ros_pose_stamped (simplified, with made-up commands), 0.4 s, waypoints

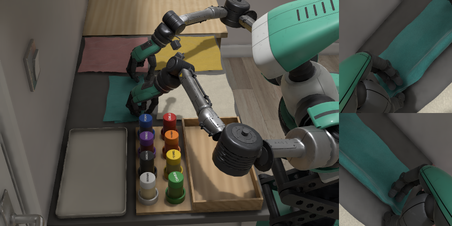R 617 -243 16, 5 1 -100, 98 18 5, 23, tips 15 27 124, 24 65 124, 6 65 124, -10 40 64, -22 39 58. L 616 -50 13, 5 -1 -100, -97 26 -5, 12, tips 16 -37 122, 23 -63 124, 6 -63 124, -10 -40 59, -21 -41 53. Base. Camera 617 1008 863, -6 -78 -63, -100 7 1
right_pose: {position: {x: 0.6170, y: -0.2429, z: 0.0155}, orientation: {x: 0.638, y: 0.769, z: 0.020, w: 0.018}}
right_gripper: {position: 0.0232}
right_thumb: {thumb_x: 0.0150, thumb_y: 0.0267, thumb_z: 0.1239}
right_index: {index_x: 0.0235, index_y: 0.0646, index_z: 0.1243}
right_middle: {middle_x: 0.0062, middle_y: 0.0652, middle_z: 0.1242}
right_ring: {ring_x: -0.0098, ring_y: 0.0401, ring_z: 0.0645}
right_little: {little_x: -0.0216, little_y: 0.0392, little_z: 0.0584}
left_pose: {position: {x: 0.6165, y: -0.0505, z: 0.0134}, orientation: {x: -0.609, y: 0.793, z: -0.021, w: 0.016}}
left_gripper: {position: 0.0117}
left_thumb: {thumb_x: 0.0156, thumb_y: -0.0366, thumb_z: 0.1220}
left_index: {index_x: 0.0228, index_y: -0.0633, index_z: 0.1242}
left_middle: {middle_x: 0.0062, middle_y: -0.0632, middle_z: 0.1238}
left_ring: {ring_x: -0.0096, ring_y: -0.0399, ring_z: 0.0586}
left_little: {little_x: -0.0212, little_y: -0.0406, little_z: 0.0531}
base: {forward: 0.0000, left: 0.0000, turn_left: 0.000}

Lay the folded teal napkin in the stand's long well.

right_pose: {position: {x: 0.6221, y: -0.2423, z: 0.0110}, orientation: {x: 0.640, y: 0.768, z: 0.027, w: 0.021}}
right_gripper: {position: 0.0005}
right_thumb: {thumb_x: 0.0179, thumb_y: 0.0557, thumb_z: 0.1142}
right_index: {index_x: 0.0219, index_y: 0.0510, index_z: 0.1206}
right_middle: {middle_x: 0.0057, middle_y: 0.0523, middle_z: 0.1199}
right_ring: {ring_x: -0.0098, ring_y: 0.0401, ring_z: 0.0605}
right_little: {little_x: -0.0207, little_y: 0.0398, little_z: 0.0546}
left_pose: {position: {x: 0.6139, y: -0.0492, z: 0.0122}, orientation: {x: -0.609, y: 0.792, z: -0.022, w: 0.016}}
left_gripper: {position: 0.0175}
left_thumb: {thumb_x: 0.0152, thumb_y: -0.0310, thumb_z: 0.1240}
left_index: {index_x: 0.0239, index_y: -0.0633, index_z: 0.1257}
left_middle: {middle_x: 0.0062, middle_y: -0.0630, middle_z: 0.1250}
left_ring: {ring_x: -0.0096, ring_y: -0.0399, ring_z: 0.0658}
left_little: {little_x: -0.0211, little_y: -0.0386, little_z: 0.0594}
base: {forward: 0.0001, left: 0.0000, turn_left: 0.000}
